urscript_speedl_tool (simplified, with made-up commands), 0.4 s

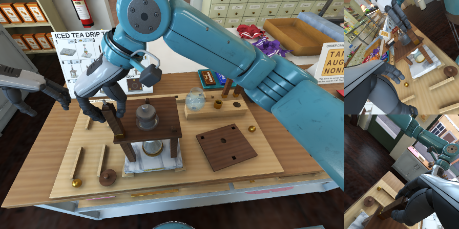R -138 264 215, 1 100 0, -99 1 -11, 22, tips 14 29 124, 24 65 126, 6 66 125. L -340 315 278, 0 100 0, -93 0 -36, 66, tips 15 -6 124, 24 -87 125, 6 -87 125. Base. Camera 1318, 0 78 63, 100 0 0

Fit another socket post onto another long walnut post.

right: speedl(in_tool([0.000, 0.000, 0.000, 0.00, 0.00, 0.00]), a=5)
right: rq_move(161)
right: set_thumb([0.002, -0.015, 0.000])
right: set_index([0.000, 0.014, 0.000])
right: set_middle([0.000, 0.014, 0.000])
left: speedl(in_tool([0.000, 0.000, 0.000, 0.00, 0.00, 0.00]), a=5)
left: rq_move(79)
left: set_thumb([0.000, 0.000, 0.000])
left: set_index([0.000, 0.000, 0.000])
left: set_middle([0.000, 0.000, 0.000])
set_base([0.000, 0.000, 0.000])
